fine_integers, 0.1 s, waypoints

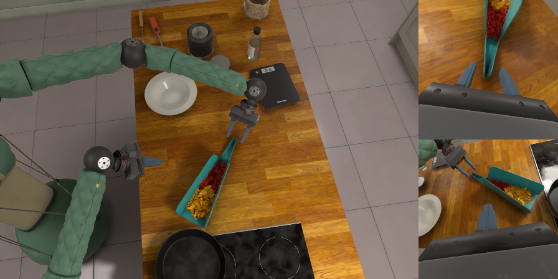R 687 318 195, 59 50 -64, 64 -77 0, 0. L 874 588 36, -5 -74 -67, -100 6 1, 52. Camera 1035 34 1240, -19 38 -91, 91 41 -2
68729,31779,19508,-24503,-8927,-11458,0,87426,58847,3624,16715,-17667,7347,5224

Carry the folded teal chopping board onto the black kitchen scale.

68793,31847,19408,-24595,-8974,-11325,1,87314,57221,3214,16654,-17782,7328,5224
